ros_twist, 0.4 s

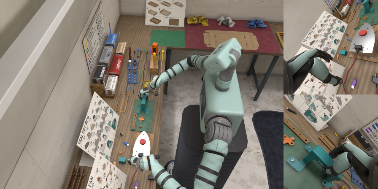R 428 -345 88, 1 1 -100, 100 0 1, 26, tips 13 19 104, 20 57 105, 6 57 105. L 399 259 193, 0 0 -100, -87 50 0, 60, tips 12 -3 104, 20 -76 105, 6 -76 105. Base. Camera 274 881 1487, 9 -67 -74, -99 -12 -1

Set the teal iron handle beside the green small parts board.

right_twist: {linear: {x: 0.001, y: 0.002, z: -0.017}, angular: {x: 0.00, y: 0.00, z: 0.00}}
right_gripper: {position: 0.011}
right_thumb: {thumb_x: 0.000, thumb_y: 0.000, thumb_z: 0.000}
right_index: {index_x: 0.000, index_y: 0.000, index_z: 0.000}
right_middle: {middle_x: 0.000, middle_y: 0.000, middle_z: 0.000}
left_twist: {linear: {x: 0.000, y: 0.000, z: 0.000}, angular: {x: 0.00, y: 0.00, z: 0.00}}
left_gripper: {position: 0.060}
left_thumb: {thumb_x: 0.000, thumb_y: 0.000, thumb_z: 0.000}
left_index: {index_x: 0.000, index_y: 0.000, index_z: 0.000}
left_middle: {middle_x: 0.000, middle_y: 0.000, middle_z: 0.000}
cmd_vel: {linear: {x: 0.000, y: 0.000}, angular: {z: 0.000}}
